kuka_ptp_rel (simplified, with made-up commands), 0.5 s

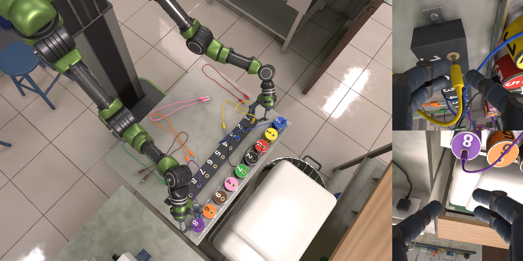R joints 4 43 67 -39 -67 -98, 837 -339 222, 53 -2 -85, -24 96 -17, 36, tips 0 -27 146, 12 26 147, -12 26 146. L joints 14 37 56 50 -61 150, 743 231 83, 5 -52 -85, 96 -21 18, 19, tips 0 19 146, 12 -17 146, -12 -18 147. Torso joints 623. Base. Camera 855 -362 1369, -21 26 -94, 76 65 1

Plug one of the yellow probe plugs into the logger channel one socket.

L: PTP_REL {A1 -0.11, A2 -0.60, A3 2.62, A4 -0.74, A5 -0.56, A6 2.70}
